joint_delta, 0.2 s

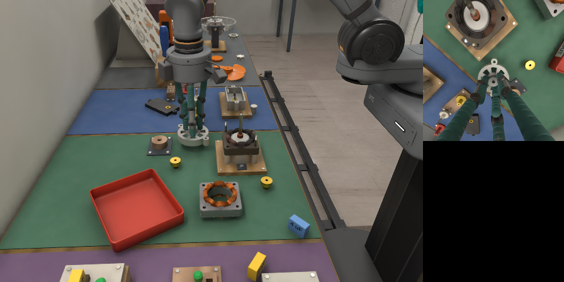R joints -1 9 34 102 -13 51 -21, 589 -45 56, 0 0 -100, 0 100 0, 24. Torso joints 702. Base. Camera 569 663 489, -3 -83 -56, -100 4 -1

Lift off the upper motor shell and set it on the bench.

R496504521515513454513494
